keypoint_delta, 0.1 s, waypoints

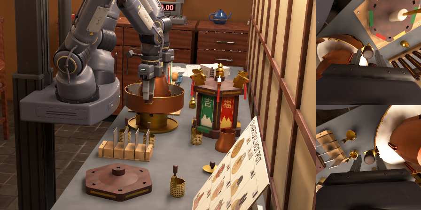R -18 481 1758, -1 100 -1, 37 1 93, 41. L 28 480 2041, 1 100 0, 73 -1 69, 41. Base. Camera 651, 1 28 96, 100 -4 0

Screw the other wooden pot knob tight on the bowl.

R500500500505499516494499484 L500501500490500490512500510 B500501500
